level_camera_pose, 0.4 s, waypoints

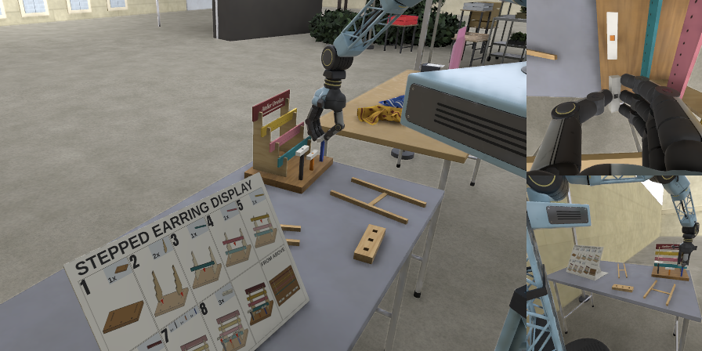R 229 530 1438, -9 100 1, -84 -8 53, 11, tips 0 -15 173, 30 18 179, 0 19 179, -30 20 179. Base. Camera 662, 1 44 90, 100 -1 0
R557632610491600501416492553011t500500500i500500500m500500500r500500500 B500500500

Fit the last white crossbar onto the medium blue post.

R557635609494600504416493553000t500518492i500484494m500486495r500485494 B500500499
